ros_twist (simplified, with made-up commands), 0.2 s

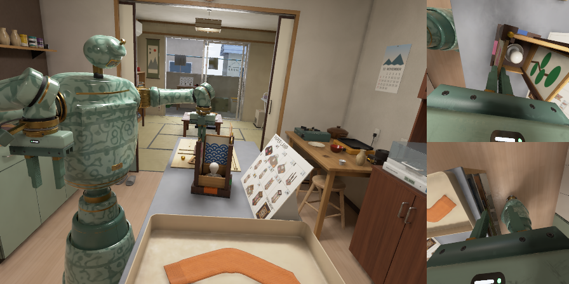R 419 -418 1120, 0 0 -100, -86 -51 0, 40. L 439 236 1079, 0 -1 -100, 93 37 0, 5. Base. Camera 978 -691 1405, -44 85 -30, 88 48 7

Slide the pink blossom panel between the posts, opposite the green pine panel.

right_twist: {linear: {x: 0.000, y: 0.000, z: 0.000}, angular: {x: 0.00, y: 0.00, z: 0.00}}
right_gripper: {position: 0.040}
left_twist: {linear: {x: 0.002, y: 0.000, z: 0.001}, angular: {x: 0.00, y: 0.00, z: 0.00}}
left_gripper: {position: 0.020}
cmd_vel: {linear: {x: 0.000, y: 0.000}, angular: {z: 0.00}}
